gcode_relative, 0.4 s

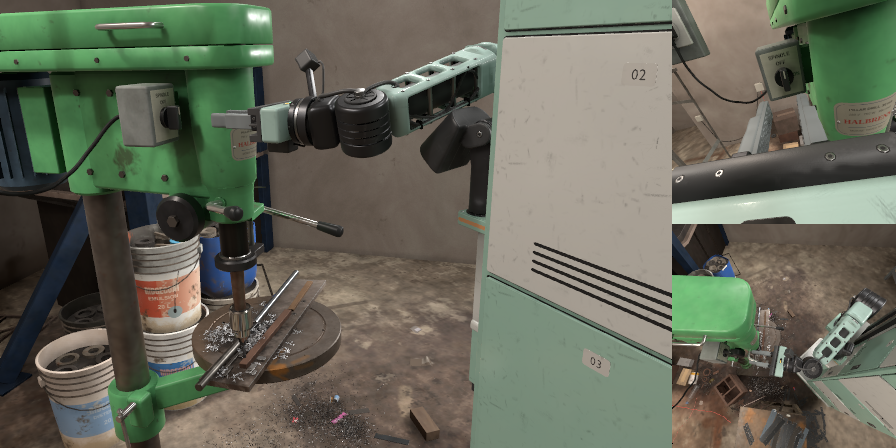R 374 518 528, 79 62 0, 62 -79 0, 29. Camera -432 758 627, 84 -44 -31, -47 -88 -2

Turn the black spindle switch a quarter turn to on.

G91 G1 X15.5 Y12.0 Z0.8
